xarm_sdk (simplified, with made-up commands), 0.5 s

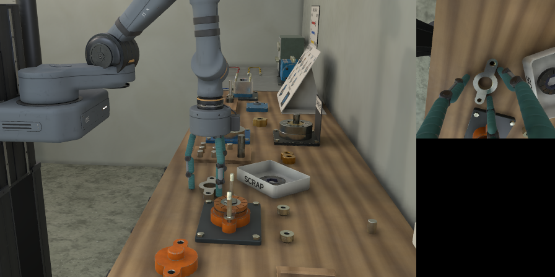R 451 11 865, 1 0 -100, 49 87 0, 79. Base. Camera 549 -1053 1295, -9 96 -28, 100 10 0
arm.set_servo_cartesian([450.8, 10.9, 865.4, 180.0, 0.3, 150.5])
arm.set_gripper_position(524)
base.move(0.0, 0.0, 0.0)

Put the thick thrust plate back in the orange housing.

arm.set_servo_cartesian([450.6, 11.3, 865.8, 180.0, 0.4, 150.5])
arm.set_gripper_position(258)
